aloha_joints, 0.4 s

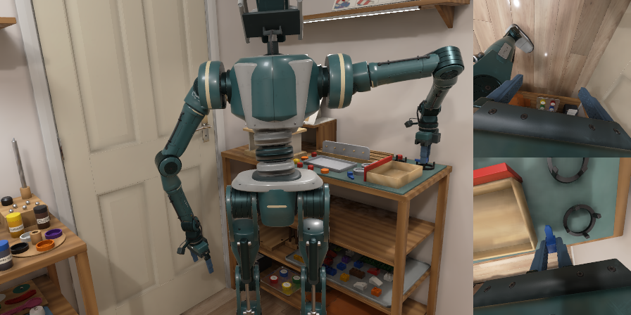R joints 47 105 -84 99 -83 51 -58, 249 -584 923, 3 1 -100, 76 -65 2, 17. L joints -10 35 -55 52 -130 10 148, 130 327 514, 14 -14 -98, 72 70 0, 110. Torso joints 491. Base. Camera -1256 -23 1387, 95 12 -28, 11 -99 -6
[-0.167, 0.610, -0.954, 0.912, -2.268, 0.177, 2.575, 1.00, 0.828, 1.836, -1.474, 1.729, -1.453, 0.895, -1.004, 0.16, 0.491, 0.000, 0.000, 0.000]

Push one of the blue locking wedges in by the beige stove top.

[-0.167, 0.610, -0.953, 0.913, -2.269, 0.179, 2.575, 1.00, 0.914, 1.777, -1.332, 1.909, -1.544, 1.094, -0.705, 0.00, 0.491, 0.000, 0.000, 0.000]
